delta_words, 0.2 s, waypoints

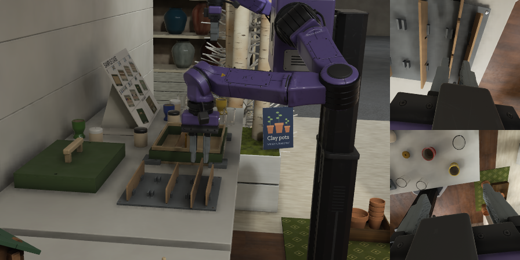R 85 212 2124, 0 100 0, 10 0 100, 94. L 20 444 1272, 0 100 0, 99 0 -12, 22. Base. Camera 533, 0 28 96, 100 -2 0

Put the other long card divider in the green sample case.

R right 0 L down 4 near 2 tipaway 0 B500500500
